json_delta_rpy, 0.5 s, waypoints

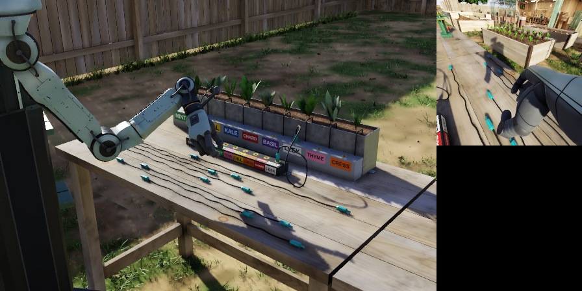R 442 468 105, 43 28 -86, 55 -83 0, 28, tips 22 23 129, 22 89 130, 8 52 89, -14 48 80. Base. Camera 1475 -635 760, -63 67 -38, 73 68 -3

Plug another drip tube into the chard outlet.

{"arm": {"position": {"x": -2.3, "y": 34.3, "z": -63.4}, "rotation": {"roll": -0.1, "pitch": 0.0, "yaw": 0.8}, "thumb": {"thumb_x": 0.1, "thumb_y": -0.2, "thumb_z": -0.3}, "index": {"index_x": -0.1, "index_y": 0.0, "index_z": -0.1}, "middle": {"middle_x": 0.0, "middle_y": 0.0, "middle_z": 0.1}, "ring": {"ring_x": 0.0, "ring_y": 0.0, "ring_z": 0.1}}}
